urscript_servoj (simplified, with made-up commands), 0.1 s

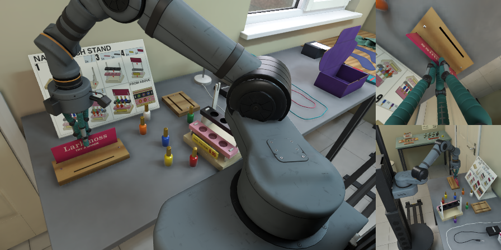R joints 26 -63 56 77 -14 54 -69, 566 200 70, 0 1 -100, -100 -1 0, 8. Torso joints 791. Base. Camera -16 258 582, 61 -47 -64, -56 -82 8
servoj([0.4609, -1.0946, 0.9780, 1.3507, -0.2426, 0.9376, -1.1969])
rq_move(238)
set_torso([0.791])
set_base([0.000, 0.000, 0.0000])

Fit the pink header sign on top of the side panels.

servoj([0.4599, -1.0925, 0.9498, 1.3585, -0.2503, 0.9605, -1.2041])
rq_move(254)
